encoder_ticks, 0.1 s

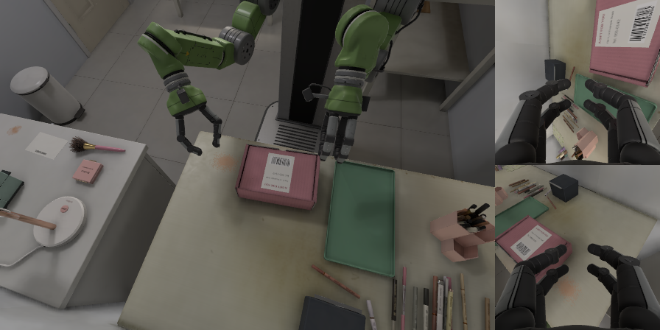R joints 18 -14 61 83 84 -121 89, 568 -177 176, 56 53 -64, 69 -72 0, 31, tips 18 -23 147, 18 23 147, -18 24 147, -18 -23 147. L joints -18 -21 54 110 27 -123 58, 523 122 195, 73 4 -69, -68 -9 -73, 20, tips 19 18 146, 18 -18 147, -18 -18 146, -18 18 147. Torso joints 584. Base. Camera 831 60 691, -41 -21 -89, -31 95 -8
2251,1892,2744,2989,3005,675,3058,31,18,-23,147,18,23,147,-18,24,147,-18,-23,147,1839,1814,2664,3303,2351,653,2708,20,19,18,146,18,-18,147,-18,-18,146,-18,18,147,584,0,0,2048

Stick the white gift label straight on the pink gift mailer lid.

done
